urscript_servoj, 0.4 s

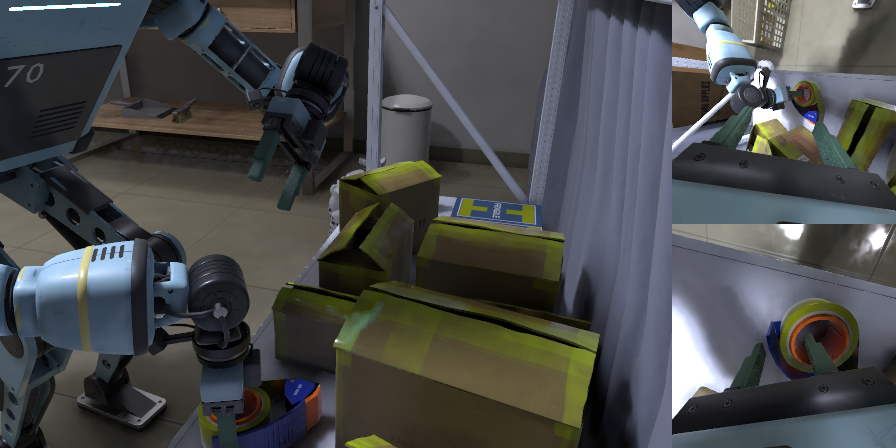R joints 72 14 -54 74 33 -84 8, 519 -105 357, -1 1 -100, -59 81 1, 54. L joints 68 38 -35 120 78 -77 53, 466 89 622, 1 -71 -71, -1 71 -71, 85. Torso joints 165. Base. Camera 917 -535 899, -44 80 -40, 88 48 0
servoj([1.2488, 0.2387, -0.9486, 1.2999, 0.5682, -1.4693, 0.1459]) # right
rq_move(130) # right
servoj([1.1891, 0.6582, -0.6110, 2.0912, 1.3572, -1.3475, 0.9263]) # left
rq_move(58) # left
set_torso([0.165])
set_base([0.000, 0.000, 0.0000])

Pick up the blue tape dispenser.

servoj([1.2367, 0.2098, -0.9566, 1.1927, 0.5512, -1.3799, 0.1144]) # right
rq_move(223) # right
set_base([0.000, 0.000, 0.0006])
